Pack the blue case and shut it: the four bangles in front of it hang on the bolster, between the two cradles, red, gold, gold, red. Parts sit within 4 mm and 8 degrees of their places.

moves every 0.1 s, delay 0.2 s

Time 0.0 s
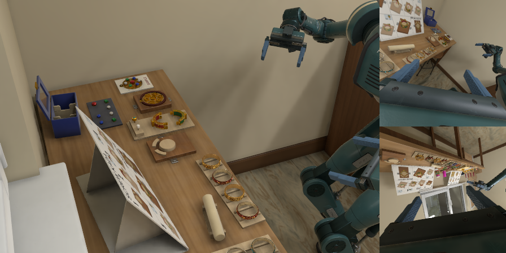C536 R575684590469535412595504468110e637701687 L594681467436533569561467572110e687706448

hold
B502499503
B506495510
B513490520
B520484530
B527480540
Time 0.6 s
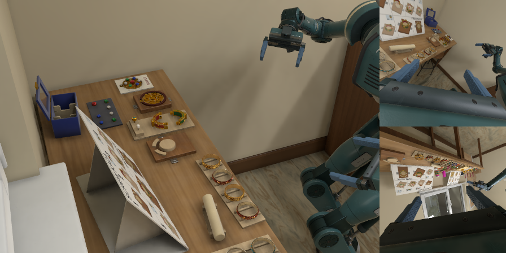C536 R572684589471535411596504471110e632701688 L594681466434533568559467574110e688706451

B532476549
B537473557
B542470563
B545468567
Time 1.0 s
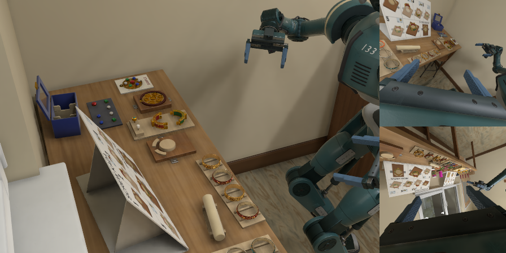C536 R557684585484535408599504485110e602701690 L595681466425533558548467581110e690706463

B547467571
B549466574
B550466574
B549466572
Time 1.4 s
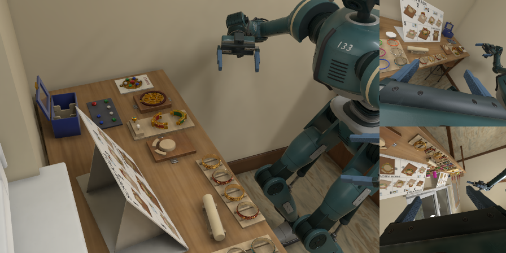C536 R534684574504535406600504505110e556701686 L597681466415533541530467589110e690706483

B547467571
B544469567
B541471562
B537473556
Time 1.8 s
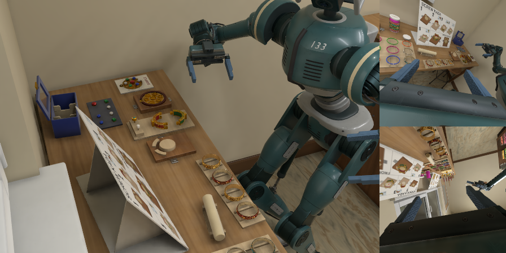C536 R514684559523535409597504526110e513701673 L598681466408533523511467594110e686706501

B531477547
B525481540
B519486529
B513490520
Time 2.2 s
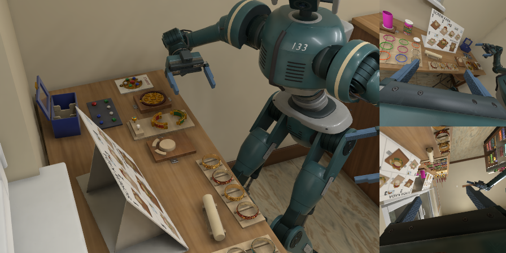C536 R502684546536535413592504540110e485701659 L598681466406533509498467594110e680706514

B506495509
hold
hold
hold
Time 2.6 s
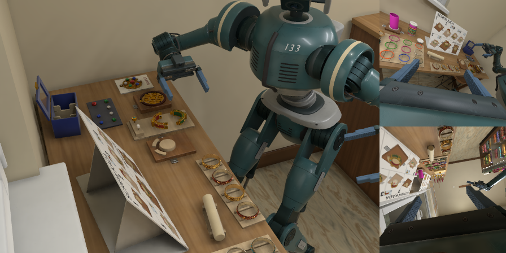C536 R500684542539535415590504543110e478701654 L599682466406533506494467594110e679706517

hold
hold
R502502496502501501460 L500506503498501500468
R504504490504501502460 L500514507495503500500
R507507481507502504460 L499526512491505500500
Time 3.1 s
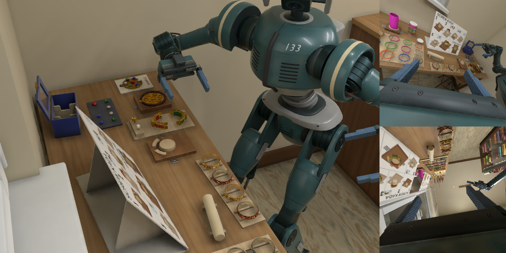C536 R500684542539535415590504543110e478701654 L599682466406533506494467594110e679707517

R510511474511504505460 L499536517488507501500
R512514469513505506460 L498543520486508501500
R513515466514505507464 L498545522485509500500
R513515465515505507500 L495543520485509499500
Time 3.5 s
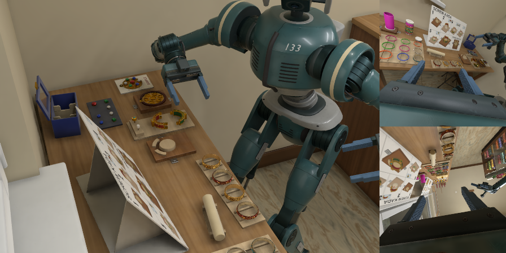C536 R503687535534545418591505540083e473700644 L599691470406534508501478598080e677712524

R514514465515505507500 L492541518486508497500
R514514467515505507500 L489536514488507495500
R514514467515505507500 L485532512490507493500
R513514466515505507500 L481527508491507491500
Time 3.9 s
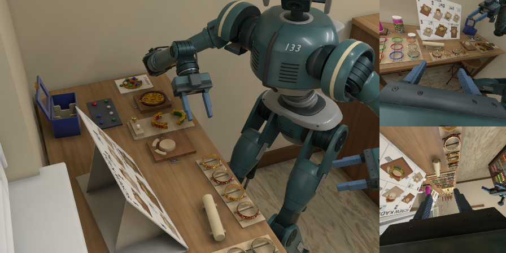C536 R509694519521567429594507534047e468698610 L596712480408538512514502599078e671720537

R513514466515505507500e515486442 L478524504492506489500
R514514467515505507500 L474519501494505488500
R514514468514505507500 L471514498496504486500
R512515470514505507500 L467510495497503484500
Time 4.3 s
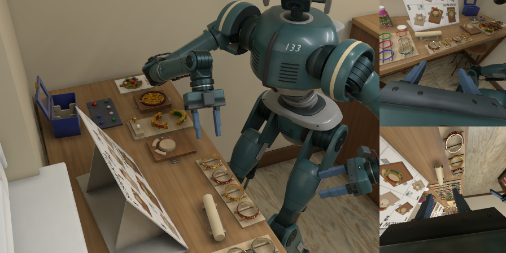C536 R514699506510581442595509529047e472693591 L589722482414550515523511597078e671720535

R510517473515505507500 L464507493498502483500
R507521477515505507500 L463505491498501482500
R503524482514505507500 L465504490498501482500
R499528489513505507500 L467503491498501483500
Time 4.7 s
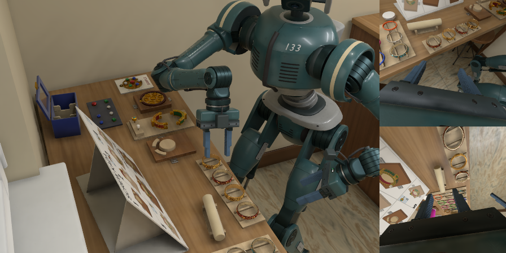C536 R519707492496593463596514524047e484684568 L572727480431570517531508595078e667714506

R496530494513504506500 L471503490498500484500e459490452
R494532498513504506500 L474502491498500486500e455501467
R493531500512504506500 L477501493499500489500
R494524501508503504500 L484500496499500492500
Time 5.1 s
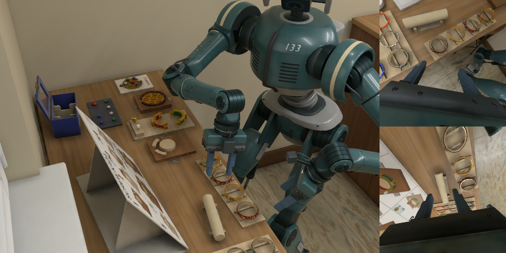C536 R518719488484597483596519521047e493683560 L559729477450585516535503594078e651709485

R496516502505502503500 L490500498499500495500
R498508501 L495500499
R499503500501500501500
hold
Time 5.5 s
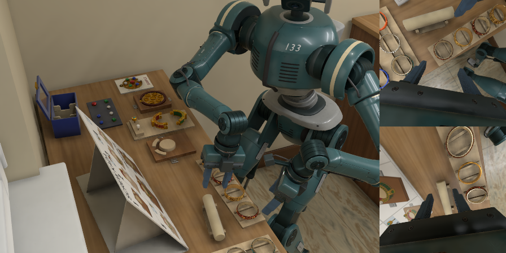C536 R516727488478597495596522519047e496684558 L553729475459590515535501594078e643709481

hold
R499504500
R497511500
R493521501500500499500
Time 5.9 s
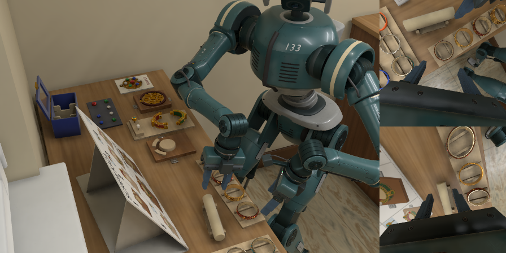C536 R516728488478597495595523520047e496684558 L552729475460590515535500594078e642709481

R491527501
R491527500
R494523500
R496515499e502510502
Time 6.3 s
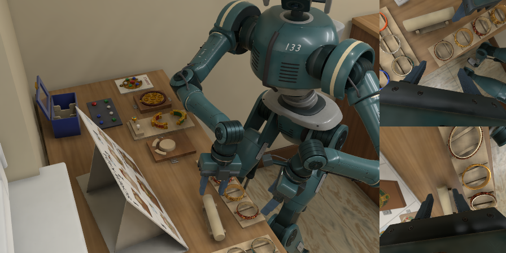C536 R513736488478598495596522520047e496687560 L552729475460590515535501594078e642709481

R497509500500500500460
R499504500500500500460
R500500500500500500460
R500499500500500500465
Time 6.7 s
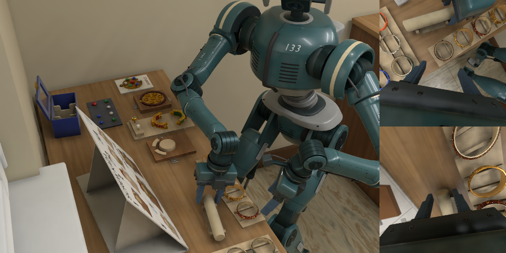C536 R511743488478598496596522520040e496691561 L552729475460590515535501594078e642710481

hold
hold
hold
hold
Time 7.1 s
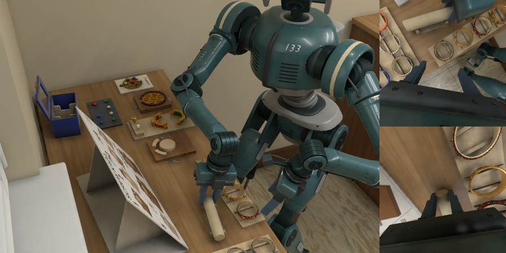C536 R511743488478598496596522520028e496691561 L552729475460590515535501594078e642710481

R502494500
R503486500
R504474502
R501465505500498500500 L498500501
R488463512500494500500 L495500507
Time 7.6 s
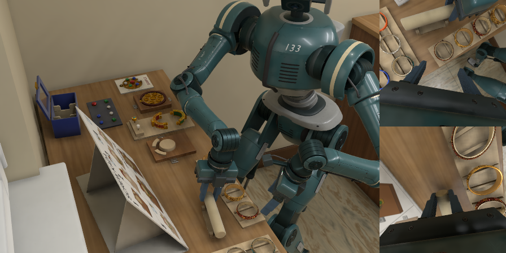C536 R512739488478598496596522520028e496690561 L552729475460590515535501594078e642710481

R472466519500490500500 L490500513
R463469523500487500500e463480527 L484500522
R460470525500486499500e463478531 L479500530
R460470525500486499500 L475500535
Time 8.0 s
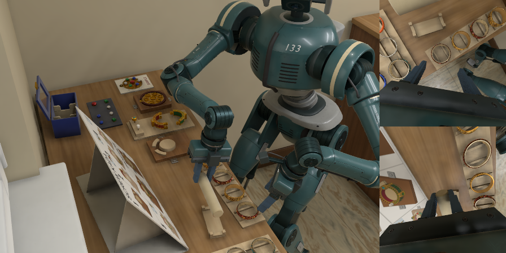C536 R503723495479597492592522532028e484681567 L548729480460590515535500594078e638712481

R460471525500486500500 L473500537501501500500
R460471525500486500500e474478533 L473500537
R460471525500486500500e476475535 L473499537
R460470525500486500500 L474499537
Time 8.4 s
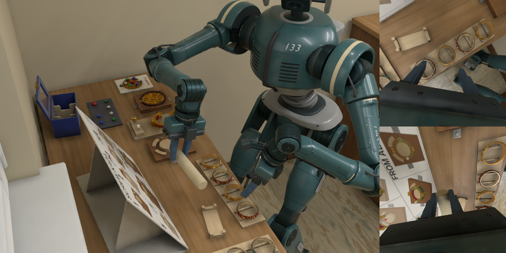C536 R488712505481598489585522548028e474676578 L539729494460590516536500593078e629715482

R460470526500486500500 L476500534
R461471525500486500500 L480500528
R464473523500487500500 L485500521e479500503
R468477520500489500500 L490500513500500500500e488496498
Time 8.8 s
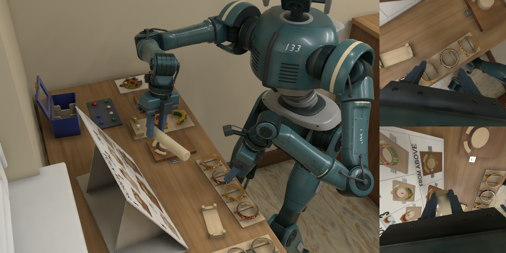C536 R469698517485598485572521567028e464666596 L528729510460590516536500593078e611720486

R474481516500491500500 L495500507e495494496
R483487511500494500500 L498500503e499496497
R490492507500496500500
R495497503
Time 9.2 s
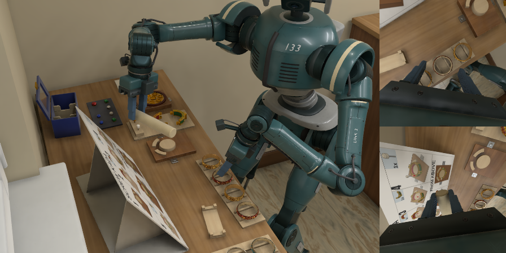C536 R458690524487598483562521576028e462662603 L525729514460590516536500593078e608718485

hold
hold
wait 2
L500505501
L499511502
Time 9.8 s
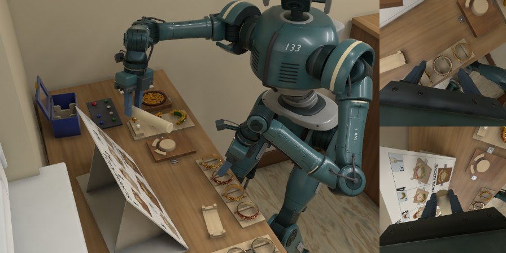C536 R457689525487598483561521577028e462662604 L525729514460590516536500593078e608718485

L498519502
L497524503
L498523502
L499519501
